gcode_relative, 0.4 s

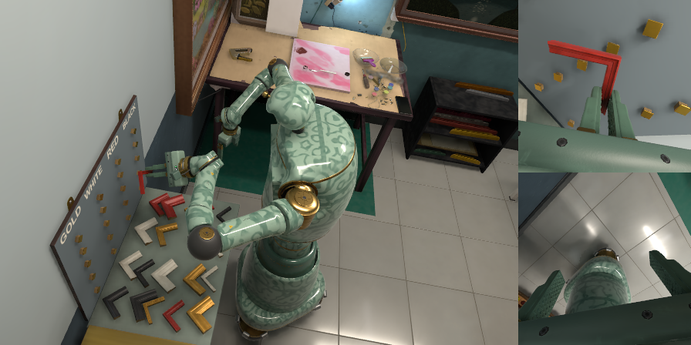R 300 -377 -8, 0 1 -100, -56 -83 -1, 110. L 553 90 334, 91 -10 -39, 20 -72 67, 10. Base. Camera 322 1000 1389, -9 -67 -74, -99 0 12

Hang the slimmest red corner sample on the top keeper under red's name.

T2 G91 G1 X26.9 Y-2.7 Z48.9 A-0.8 B-16.5 C-1.0 S0.0
